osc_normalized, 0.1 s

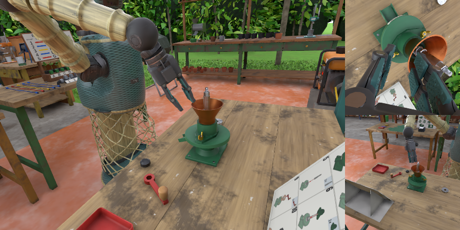R 818 -270 230, 24 38 -89, 46 77 45, 36. Base. Camera 1207 -730 453, -63 66 -41, 74 66 -8

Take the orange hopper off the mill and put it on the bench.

[0.004, 0.021, 0.019, 0.013, -0.004, -0.011, 0.36, 0.000, 0.000, 0.000]
